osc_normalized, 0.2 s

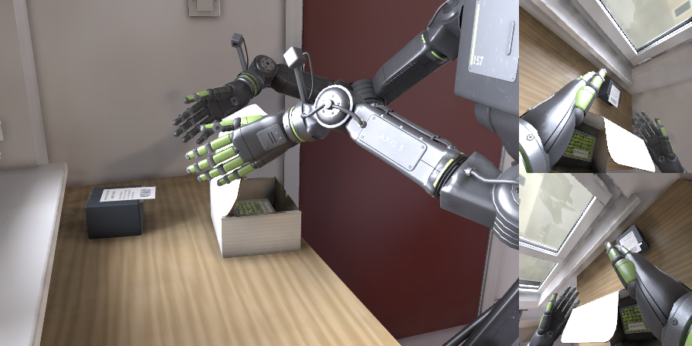R 604 -163 249, 6 98 -18, 91 -13 -40, 29, tips 55 104 74, 27 143 97, 4 153 102, -18 145 98, -40 121 87. L 577 8 247, 33 -93 -19, -84 -38 40, 30, tips 55 -104 75, 27 -144 96, 4 -153 102, -17 -145 97, -40 -123 85. Base. Camera 614 893 458, -9 -95 -31, -100 9 -1

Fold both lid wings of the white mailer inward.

[-0.085, 0.071, -0.001, 0.005, -0.004, -0.044, 0.38, 0.000, 0.000, 0.000, 0.000, 0.000, 0.000, 0.000, 0.000, 0.000, 0.000, 0.000, 0.000, 0.002, 0.000, -0.007, -0.058, -0.090, -0.004, 0.007, 0.000, 0.044, 0.40, 0.000, 0.000, 0.000, 0.000, 0.000, 0.000, 0.000, 0.000, 0.000, 0.000, 0.000, 0.000, 0.000, -0.005, -0.011, 0.000, 0.000, 0.000]
